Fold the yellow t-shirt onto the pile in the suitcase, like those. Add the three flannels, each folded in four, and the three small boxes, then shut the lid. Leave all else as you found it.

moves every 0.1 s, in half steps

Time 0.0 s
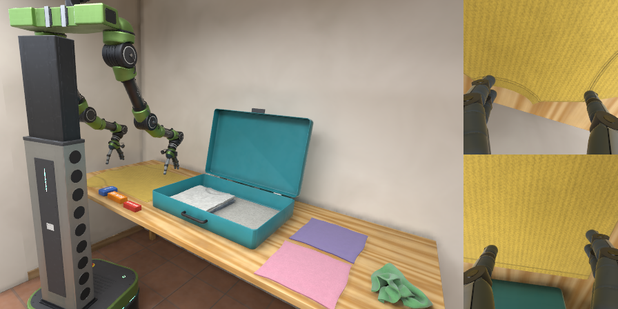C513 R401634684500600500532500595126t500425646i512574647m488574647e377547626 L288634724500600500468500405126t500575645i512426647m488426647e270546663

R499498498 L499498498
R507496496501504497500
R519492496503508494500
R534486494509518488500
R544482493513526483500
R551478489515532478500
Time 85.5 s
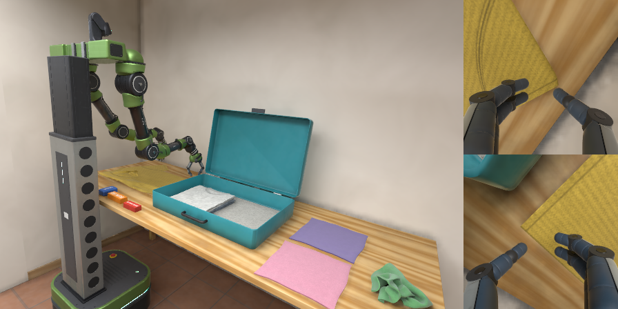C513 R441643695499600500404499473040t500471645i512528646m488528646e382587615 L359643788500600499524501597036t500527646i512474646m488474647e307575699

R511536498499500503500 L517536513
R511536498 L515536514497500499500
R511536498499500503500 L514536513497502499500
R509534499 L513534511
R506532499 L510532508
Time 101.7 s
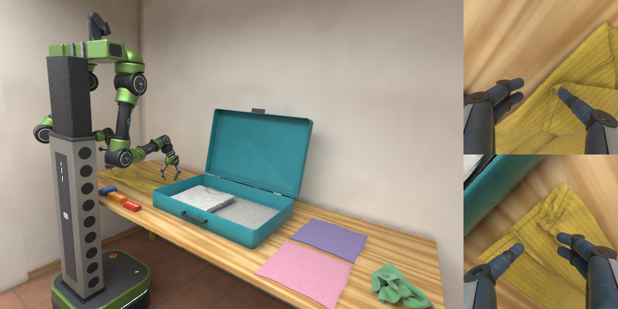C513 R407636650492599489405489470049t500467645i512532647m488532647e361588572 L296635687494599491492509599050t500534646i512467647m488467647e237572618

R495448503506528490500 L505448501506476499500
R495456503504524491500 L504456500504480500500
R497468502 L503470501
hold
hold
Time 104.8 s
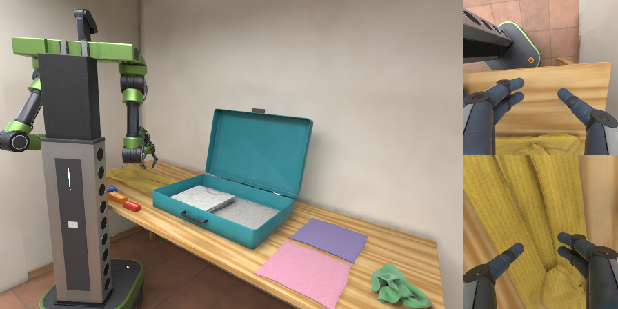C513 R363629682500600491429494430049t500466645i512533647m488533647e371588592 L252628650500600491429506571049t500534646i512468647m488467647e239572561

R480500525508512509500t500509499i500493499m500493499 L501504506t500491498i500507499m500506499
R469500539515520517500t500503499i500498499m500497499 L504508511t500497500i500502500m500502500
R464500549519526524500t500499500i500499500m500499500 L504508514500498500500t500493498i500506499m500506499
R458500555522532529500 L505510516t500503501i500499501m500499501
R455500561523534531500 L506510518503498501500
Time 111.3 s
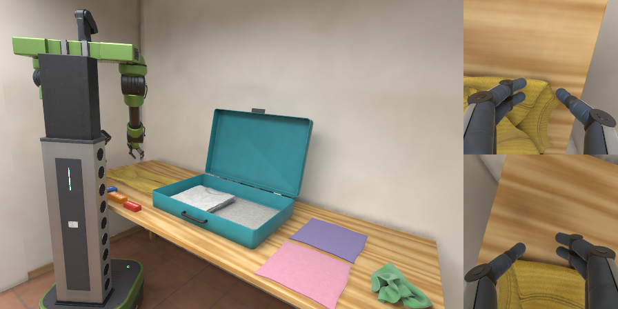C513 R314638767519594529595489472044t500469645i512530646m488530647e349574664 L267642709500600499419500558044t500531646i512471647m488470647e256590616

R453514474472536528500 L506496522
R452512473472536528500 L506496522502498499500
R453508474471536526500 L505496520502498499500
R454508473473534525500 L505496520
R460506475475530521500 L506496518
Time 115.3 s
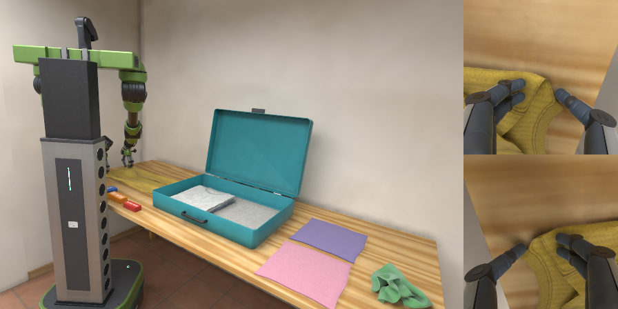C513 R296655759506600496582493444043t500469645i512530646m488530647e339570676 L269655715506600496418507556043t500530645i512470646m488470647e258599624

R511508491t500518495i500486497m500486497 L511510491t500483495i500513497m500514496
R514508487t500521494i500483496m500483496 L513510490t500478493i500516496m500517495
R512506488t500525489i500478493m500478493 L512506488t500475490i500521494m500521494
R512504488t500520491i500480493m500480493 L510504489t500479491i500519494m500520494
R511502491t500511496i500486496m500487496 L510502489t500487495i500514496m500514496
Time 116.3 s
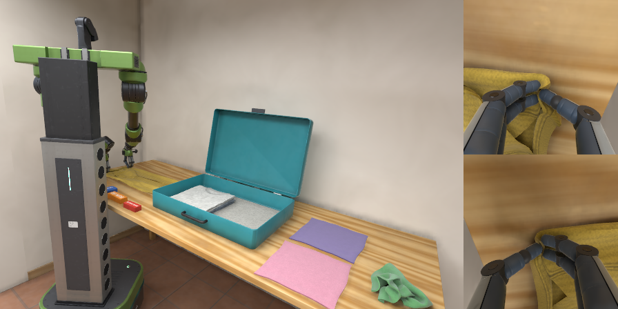C513 R300655757506600496582493444000t500494640i512509644m488509644e342575672 L272656713507600496418508556000t500506640i512491643m488491643e258599623

R509506492t500509497 L507504492i500509497m500510497
R509506492t500508497m500492497 Lt500490496
Ri500492497 L505506493t500491496
Rt500506498i500493498m500493498 Lt500492497i500508497m500508497
Rt500505499i500494498m500495498 Lt500493498i500506498m500507498
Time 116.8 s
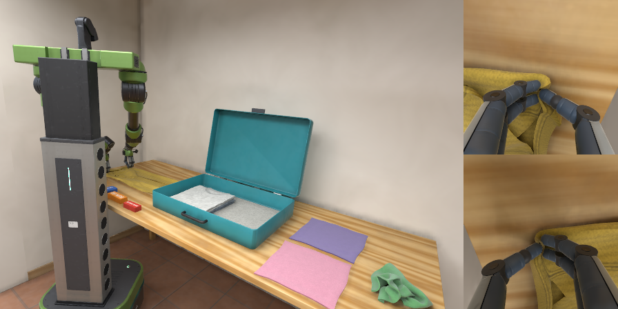C513 R301655756506600496582493444000t500493641i512509644m488509644e343576671 L273655713507600496418508556000t500506641i512491644m488492644e258599623

Rt500507497i500492497m500493497 Lt500491496i500508497m500509496
R504506495t500514493i500487494m500488494 L502506496t500485492i500513494m500514493
R504504495t500517491i500484493m500485493 L502504496t500482490i500516493m500516492
Rt500520488i500482491m500482491 Lt500480489i500517492m500518491
Rt500520488i500481491 Lt500480488
Rm500482491 Li500518491
Rt500520488 Lm500518491
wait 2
Ri500481490
R502500496 L501500495
R502490496e499484503 L501490495e500486500
R502474496e499468503 L502474496e500470500
R502452496e501452502 L501452497e501454502
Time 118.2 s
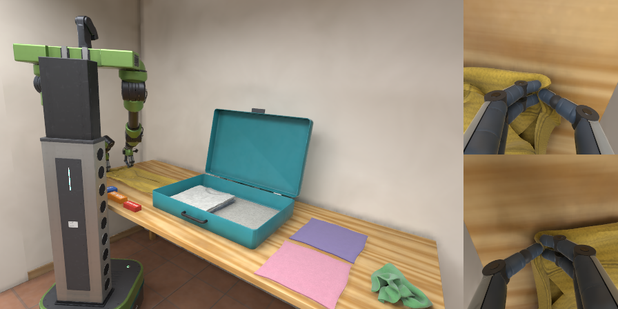C513 R301653756506600495582492444000t500494641i512507644m488508644e343575671 L273653712507600495418509556000t500505640i512492644m488492644e258597622

R502434496m500481491e502446499 L501436497e501444502
R502430496t500520488e500442500 L501430497e501442502
R501432497e501440502 L501432497e501442502
R502438499e499440503 L502438499e502442503
R502442499e498440504 L500442500e502442503
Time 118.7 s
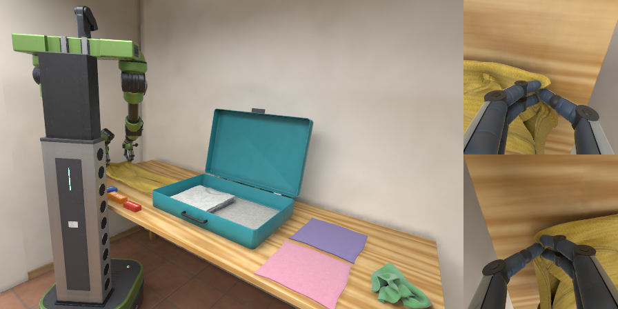C513 R301641756506600495582492444000t500494641i512507644m488508644e343565670 L273641712507600495418508556000t500505640i512492644m488492644e258586622

R502442499e498440504 L500442500e502442503
R501444497e498438504 L501444497e501442502
R501440497e498438504 L501442497e501442502
R501444497e499438505 L501446497e501442502
R501454497e498436508 L501454497e501442502
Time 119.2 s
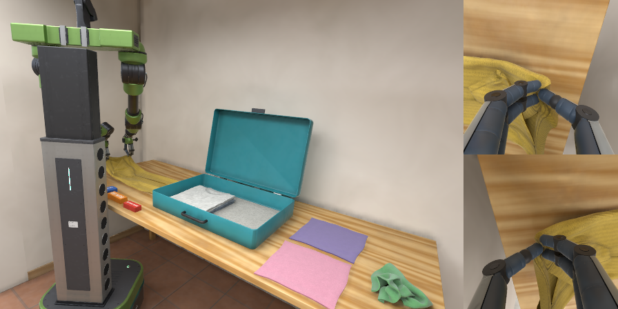C513 R301630756506600495582492444000t500494641i512507644m488508644e343553670 L273630712507600495418508556000t500505640i512492644m488492644e258575622

R501470497e498452508
hold
hold
hold
hold
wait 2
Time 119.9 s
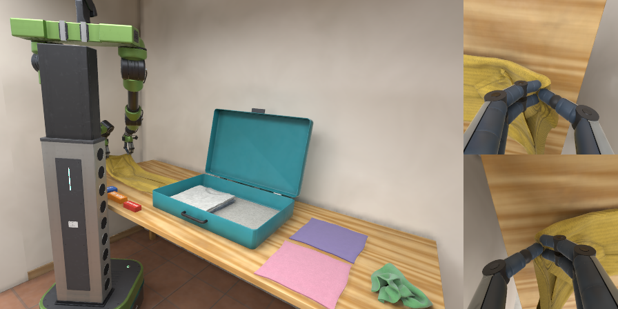C513 R301627756506600495582492444000t500494641i512507644m488508644e343548671 L273627712507600495418508556000t500505640i512492644m488492644e258570622

R504486495505500501500 L502486496505500501500
R506474494510500501500 L504472495512498500500
R508460490518500503500 L507458492522498501500
R512450488524498505500 L508448490526496501500
R514442485527498507500 L509442488532496502500
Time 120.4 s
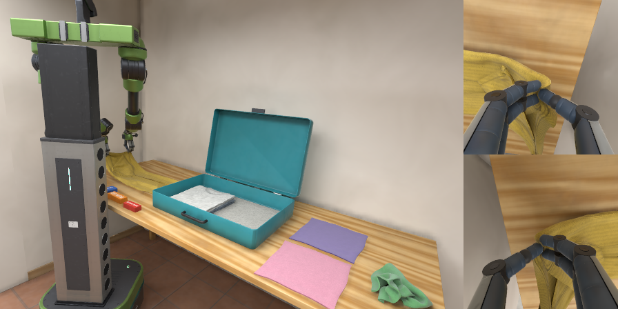C513 R302621755504600505583499444000t500494641i512507644m488508644e346553664 L274621712507600506417502556000t500505640i512492644m488492644e257570618

R515438486529498506500 L509438488533496501500
R515436486530498508500 L509436488533496501500
R515436486530496508500 L510436489533496501500
R517436485530496508500 L512436488533496501500
R519436484529496506500 L514436487533496501500
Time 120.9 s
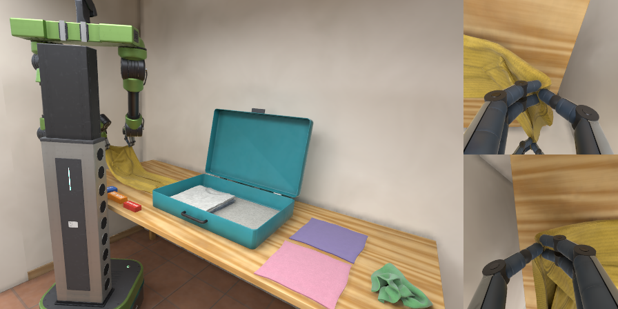C513 R305609753499597525584515447000t500494641i512507644m488508644e351562651 L276609710505596528416489552000t500505640i512492644m488492644e253570608

R519436482528496504500 L516436484532496500500
R521436481525496504500 L519436482530496499500
R523436480524496502500 L523436480527496498500
R527436479523496503500 L526438478524496498500
R527436479522496501500t500521488 L526438478522494499500
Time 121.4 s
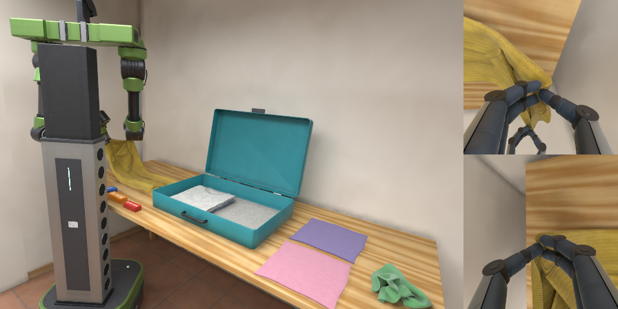C513 R309597750496591541585525453000t500494641i512507644m488508644e356566640 L280597707505589546414480547000t500505640i512492644m488492644e248569602

R529438478522496501500 L528438477522494499500
R530440476522496501500 L528440477522494499500
R532442475522496501500 L531442477521496497500
R535448473521496500500 L533448474521496497500
R538458471518496499500 L538458471519496496500
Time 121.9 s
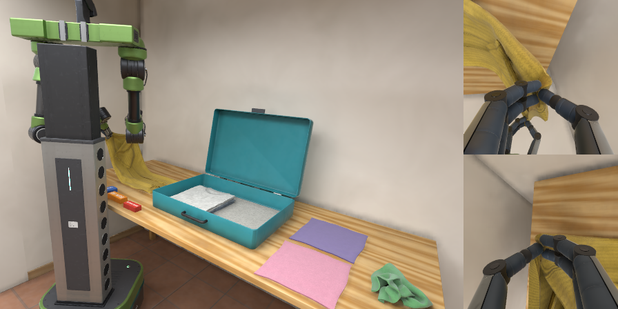C513 R315585746494584553586532459000t500495641i512507644m488508644e360568632 L286585703504581559412475541000t500505640i512492644m488492644e245569601

R545468469 L545470467514498496500
R550480466509498499500 L551480464511498496500
R554488462 L554490462509500495500
R557494460503500498500 L557494460507500496500
R558498457503500498500 L559498459506500494500
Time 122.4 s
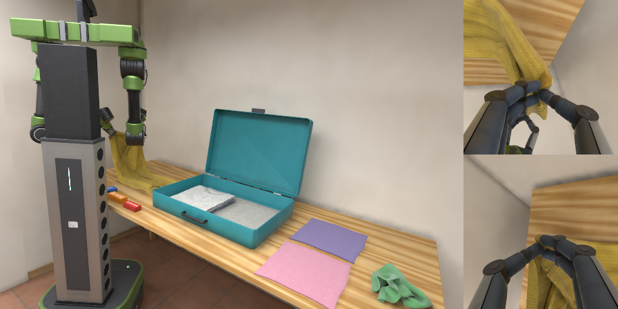C513 R325582739494582557586533462000t500495641i512507644m488508644e364570622 L296582697506576565411474538000t500505640i512492644m488492644e242569604

R559500459503500498500 L559500459506500494500
R556500461503500498500 L557500460506500494500
R554498462502500496500 L554498462507502496500
R547498466502500496500 L547498466
R540500470 L540500470503500498500
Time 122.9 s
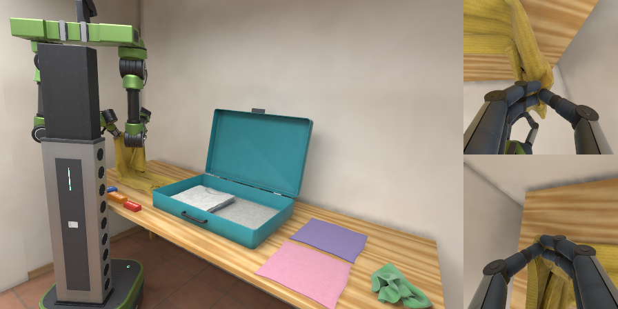C513 R336582732495581559587533463000t500495641i512507644m488508644e366570612 L307582689508573568411475537000t500505640i512492644m488492644e244569608

R527500479 L526500478
L515500486501500497500
R506498494
hold
hold
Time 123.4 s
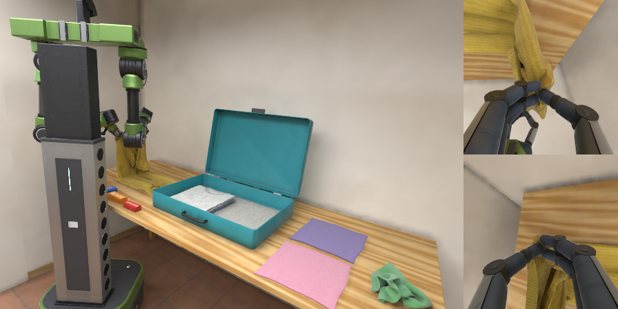C513 R338582730495580559587532463000t500495641i512507644m488508644e366570609 L309582687509573568410476537000t500505640i512492644m488492644e245570609

hold
hold
L500498496
R500498496 L500496496
hold
hold
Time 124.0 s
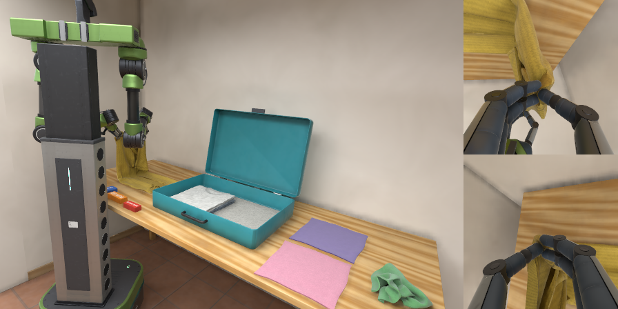C513 R338582730495581559587532463000t500495641i512507644m488508644e366570609 L309582687509573568410476537000t500505640i512492644m488492644e245570609

R499498498 L498498497
R499498498
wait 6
R499498498
R497498499 L497498499 B499499500
R494498501 L496498500 B499498500
R492498502 L493498500 B498497500
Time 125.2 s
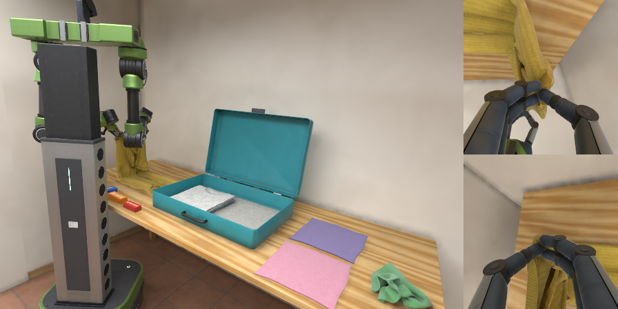C513 R338582730495581559587532463000t500495641i512507644m488508644e367570609 L309582687509573568410476537000t500505640i512492644m488492644e245570609

R492498502 L492498502 B498497499
R490498503 L490500503 B497496499
R487498505 L487498505 B497496499
R483498507 L485500506 B497495499
R482498508 L483498507 B496495498
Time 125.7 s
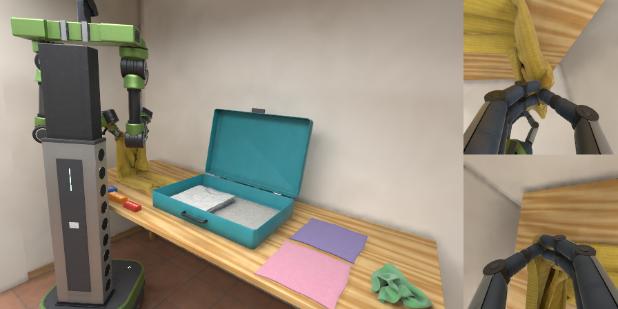C513 R339582730496581559587532463000t500495641i512507644m488508644e369570609 L309582687509573568410476537000t500505640i512492644m488492644e246569607

R480498509 L482500508500498500500 B495494498
R480498509 L479498508 B495493498
R478498510503498501500 L477498509 B495492499
R476500514 L477498511 B495492499
R474500515 L475498512 B494492498
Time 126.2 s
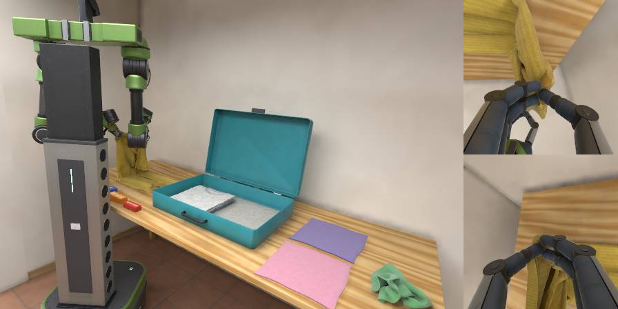C513 R339582729495580560587533463000t500495641i512507644m488508644e372570609 L310582687509573568410476537000t500505640i512492644m488492644e248569603

R472498516 L473498513 B494491497
R470498515 L470498513503498501500 B493491497
R468498516500498500500 L469498514 B493490498
R466498517 L467500515 B492490498
R464498518 L466498517500498500500 B492489498
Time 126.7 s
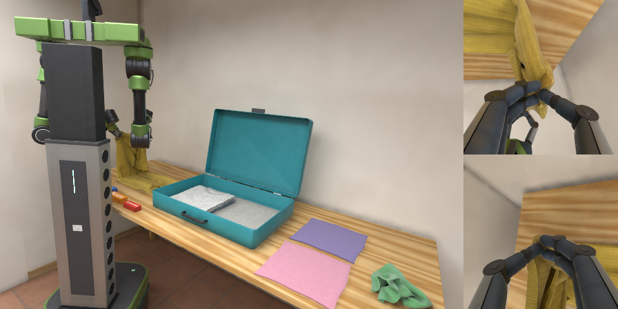C513 R339582729496580560587532463000t500495641i512507644m488508644e376570610 L310582687509573568410476537000t500505640i512492644m488492644e251568597

R463498519 L466500517 B492489497
R461498520 L464498518 B492488497
R461500520500498500500 L463498519 B491488497
R460498523 L461498520500498500500 B491487497
R459498521 L461498520 B491487497
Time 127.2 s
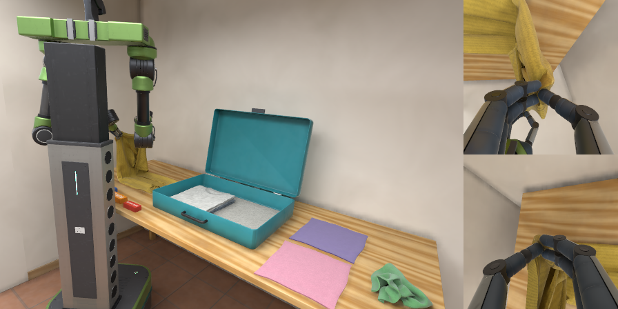C513 R339582729496580559587532462000t500495641i512507644m488508644e380570610 L310582686509573568410476538000t500505640i512492644m488492644e256568589

R458496522 L461498520 B491487497
R456498523500498500500 L459498521503498501500 B490487497
R454498524 L457498521 B490486497
R454498524 L457498521502498499500 B490486497
R454498524501498502500 L457498521500498500500 B490486496
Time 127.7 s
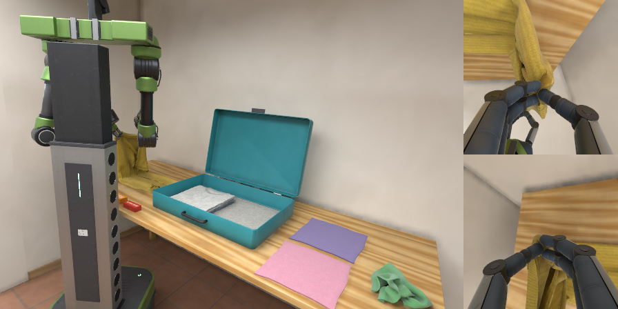C513 R339582729496580559587532462000t500495641i512507644m488508644e384568611 L310582686509573568410476538000t500505640i512492644m488492644e264567580

R455498526 L458498522500496500500 B490486496
R453498527 L456498523 B490486496
R452498525500498500500 L456498523 B490485497
R452498525 L454500524 B489485497
R452498525502496499500 L454498524 B489485497
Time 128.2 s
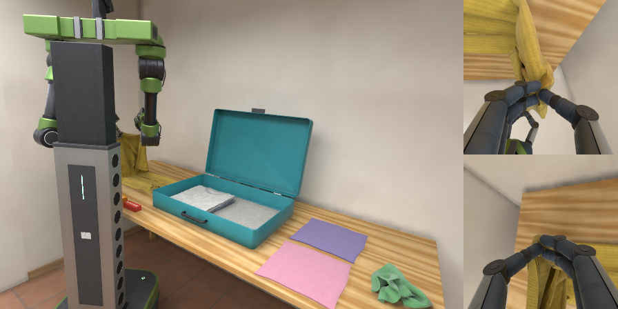C513 R339582729496580559587532462000t500495641i512507644m488508644e388567612 L310582686509573568410477537000t500505640i512492644m488492644e274567573

R452498525 L456498523501498502500 B490486496
R452498525 L453498523 B490485496
R452498528 L454498524500496500500 B489485496
R452498528500498500500 L454498524 B489485497
R454498524 L456496523 B490486497
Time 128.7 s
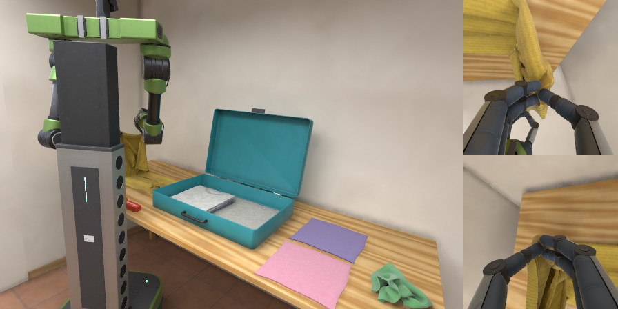C513 R340582729496580560587532462000t500495641i512507644m488508644e392564612 L310582686509573568410476538000t500505640i512492644m488492644e285567566

R452496525 L456498523 B490486497
R452498525501498502500 L456498523503498501500 B490486496
R453498527 L456498523 B490486496
R455498526501498502500 L458498522 B490486497
R456498523500498500500 L458498522500498500500 B490486497
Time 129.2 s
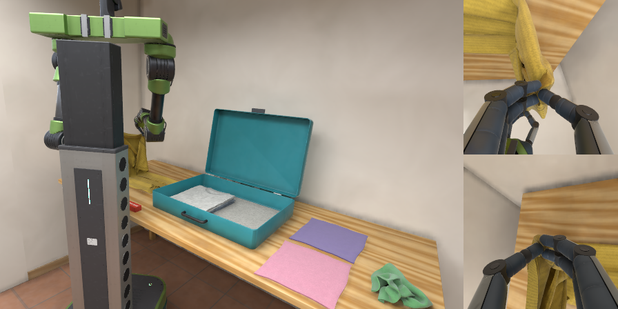C513 R339582729496580560587533462000t500495641i512507644m488508644e394560613 L310582686509573568411476538000t500505640i512492644m488492644e297568561

R458496522500498500500 L459498521500498500500 B490486497
R458498522500498500500 L459498521500496500500 B490487497
R459498521 L461498520 B491487497
R458498522500498500500 L460498519 B491488497
R460498523 L461498520 B491488497
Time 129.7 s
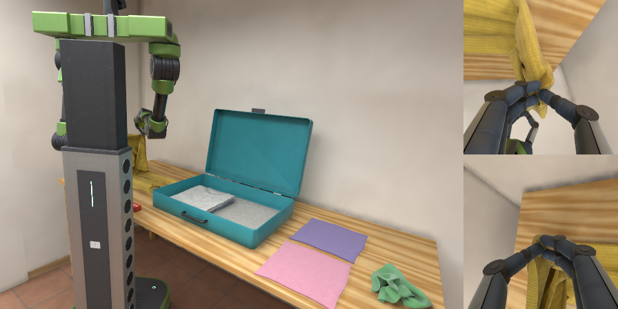C513 R339582728496580559587532462000t500495641i512507644m488508644e396556613 L310582686509573568410477537000t500505640i512492644m488492644e307568559

R462498522500498500500 L463498519 B492488497
R463496519 L464498518501498502500 B492488497
R465498520501498502500 L468498516 B492489497
R466496517 L468498516 B492490497
R468498516 L470496515502498499500 B493490498
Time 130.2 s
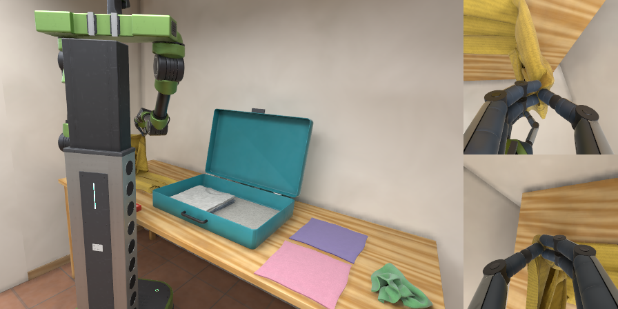C513 R339582729496580559587532462000t500495641i512507644m488508644e398551613 L310582686509573568411476538000t500505640i512492644m488492644e315569558

R468496516502498499500 L470498515 B493490498
R472498516 L471498514500498500500 B494491498
R474496515 L475498512 B494492498
R476498514 L477496511 B495492498
R475498512 L477498511 B495493498
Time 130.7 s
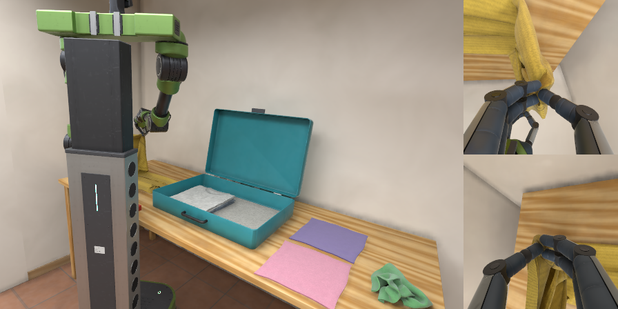C513 R339582729496580560587532462000t500495641i512507644m488508644e399546613 L310582686509573568410476538000t500505640i512492644m488492644e320570558

R478498510 L480498509 B495493498
R480498509501498502500 L480498509500498500500 B495494498
R483498507 L483498507 B496494499
R485496506 L485496506 B497495499
R488496507 L488498507 B497496499
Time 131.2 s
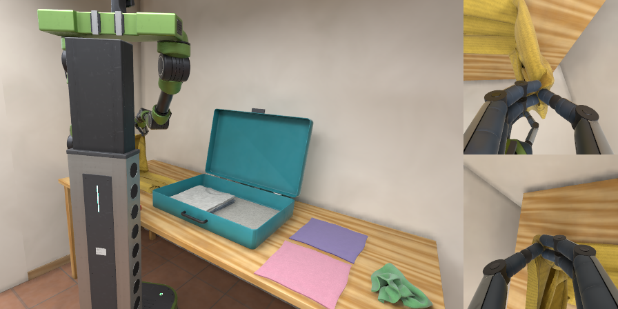C513 R339582729496580560587533463000t500495641i512507644m488508644e400542614 L309582686509573568410477538000t500505640i512492644m488492644e324570559

R490498506 L490498506 B497496499
R491498505500500500500 L490498503 B498497499
R492496502 L494498501 B498497500
L496498500
R497498499 L497498499
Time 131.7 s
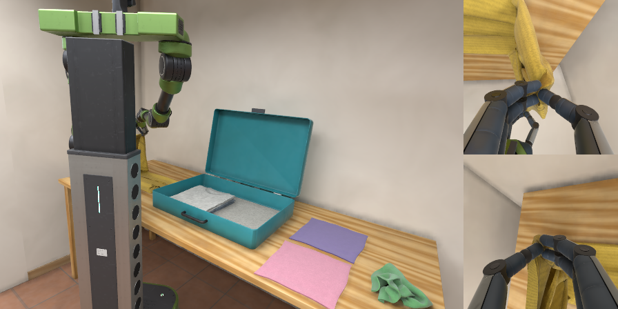C513 R338582729496580560587533463000t500495641i512507644m488508644e400540614 L309582686509573568410476538000t500505640i512492644m488492644e325570559

hold
hold
hold
hold
hold
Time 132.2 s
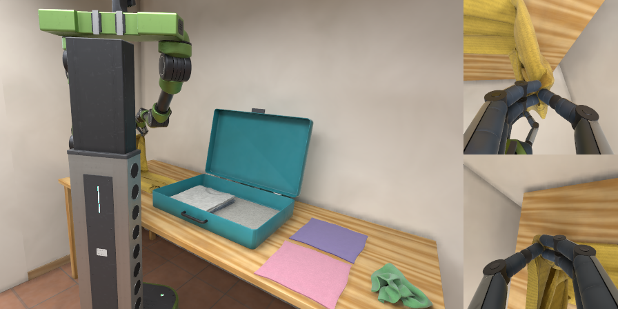C513 R338582729496580560587533463000t500495641i512507644m488508644e399540614 L309582686509573568410476538000t500505640i512492644m488492644e325570559

hold
hold
hold
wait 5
R515500489498500501500 L514500492498500501500
R528504484 L526504485497502502500
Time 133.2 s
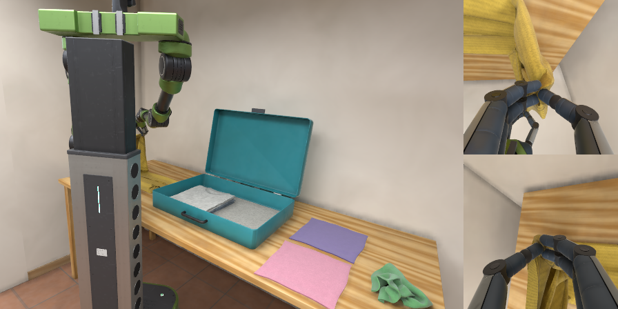C513 R338582729496580560587533463000t500495641i512507644m488508644e400540614 L309582686509573568410476538000t500505640i512492644m488492644e325570559

R541508476494502501500 L541508476494502501500
R551512472491502501500 L550510471492502502500
R556516469488502500500 L554516466489502502500
R557524467488502500500 L554520466488504503500
R555532468488502500500 L554530466486504504500
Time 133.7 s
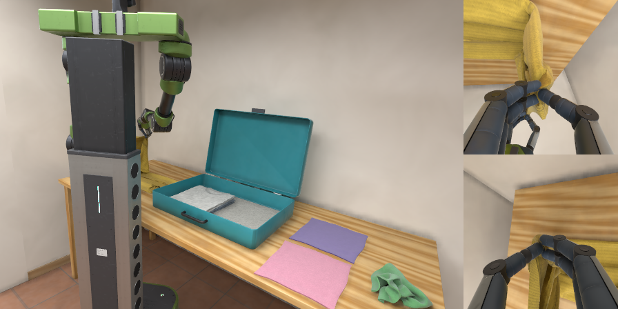C513 R347585724496583555586531460000t500495641i512507644m488508644e405546610 L318585681509577563411477540000t500505640i512492644m488492644e324570556

R553538467488504500500 L553536467486504504500
R549542469486504499500 L551542468484504505500
R549546469486504499500 L548546467484502505500
R547548470486504499500 L546548468484502505500
R546550468486502499500 L546550468484502505500
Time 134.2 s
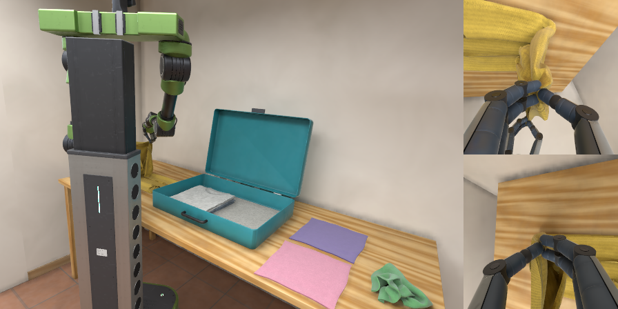C513 R357594718497588547585527455000t500495641i512507644m488508644e410551605 L327594675507583555413479544000t500505640i512492644m488492644e322569554

R546548468486502499500 L546548468486504504500
R546550468486504499500 L546550468484504505500
R546550468486504499500 L546550468485504502500
R546550468486504499500 L546550468483502503500
R546550468486504499500 L546550468484502505500
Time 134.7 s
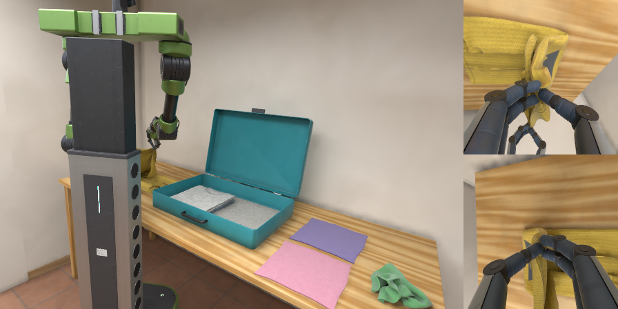C513 R365604712498592538585522451000t500495641i512507644m488508645e415555602 L336604669506589546414481548000t500505640i512492644m488492644e320569554

R547548470486504499500 L546548468484502505500
R546550468485502497500 L546548468484502505500
R547548470486502499500 L547548470483502503500
R546550468486502499500 L547550470483504503500
R546550468486502499500 L547550470482504501500
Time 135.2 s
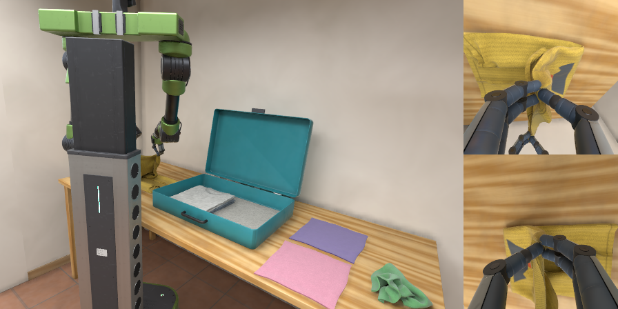C513 R374614706500596529584516448000t500495641i512507644m488508645e418557599 L345614663504593536415484551000t500505640i512493644m488492644e320570556

R545550469486502499500 L546550468482502501500t500480489
R546550471486502499500 L546550468482502501500
R545550469484502500500 L545548469480502502500
R546550468484502500500 L546550471480502502500t500480488i500518491m500519490
R546550468484502500500 L545550469480502502500
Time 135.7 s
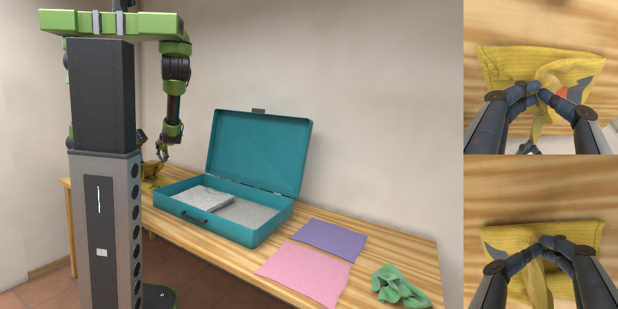C513 R383624700500598519583510445000t500495641i512507644m488508645e422559597 L354624657503597524416489554000t500504641i512492644m488492644e321570561

R546550468487502501500 L546550468482502501500m500520490
R547548470487502501500 L546548468483502503500
R545550469487500501500 L545550469483502503500
R545550469486500499500 L545550469483502503500i500519491
R545550469486500499500 L545550469482500501500
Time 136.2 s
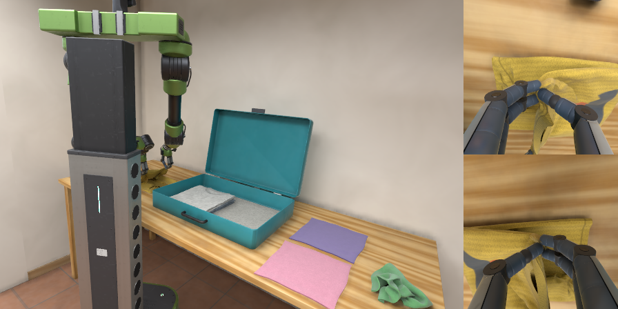C513 R392634694500600510583506444000t500495641i512507644m488508645e425560597 L362634651501599512417494556000t500504641i512492644m488492645e324570566

R543548470486500499500 L543548470482500501500
R543546470488500500500 L542546473484500500500
R538540473488500500500 L536542474487500501500
R533536476 L532534479489500502500
R521524485 L522522482
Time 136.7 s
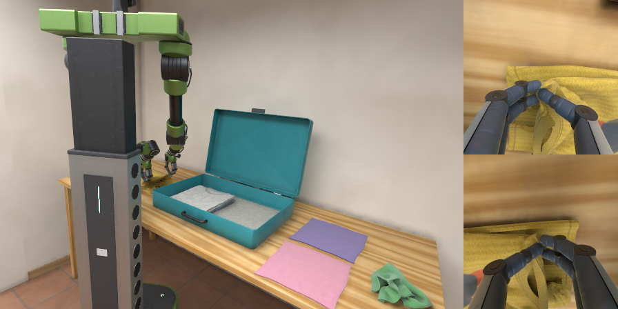C513 R400643689500600501583501444000t500495641i512507644m488508645e428560597 L370643646500600502417499556000t500504641i512493644m488492645e329570571

R511512491497500499500 L513512490496500500500
hold
L501500497
hold
hold
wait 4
